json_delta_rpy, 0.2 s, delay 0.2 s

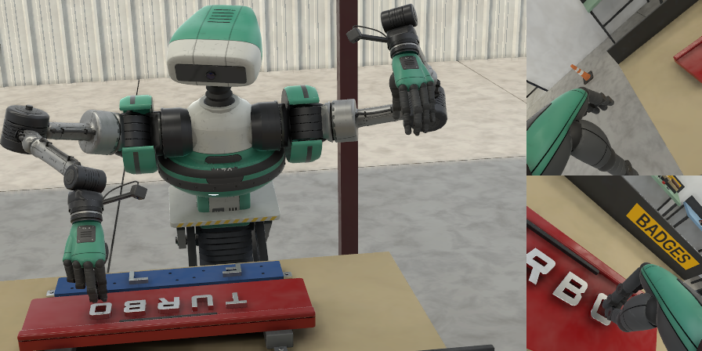R 639 -273 88, 0 0 -100, 100 0 0, 0, tips 14 40 124, 23 48 125, 6 51 125, -10 42 59, -21 41 54. L 447 361 332, 0 0 -100, -100 0 0, 96, tips 15 12 123, 21 -106 124, 4 -106 125, -13 -107 122, -28 -104 102. Base. Camera 2116 -98 811, -94 9 -32, 11 99 -4

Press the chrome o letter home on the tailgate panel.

{"right": {"position": {"x": -28.1, "y": -0.7, "z": 16.8}, "grip": 0.62, "thumb": {"thumb_x": -0.3, "thumb_y": -1.2, "thumb_z": -0.5}, "index": {"index_x": -0.9, "index_y": 0.4, "index_z": -0.2}, "middle": {"middle_x": -0.5, "middle_y": 1.5, "middle_z": -1.0}, "ring": {"ring_x": 0.1, "ring_y": 0.1, "ring_z": 1.5}, "little": {"little_x": 0.7, "little_y": -0.2, "little_z": 0.6}}}
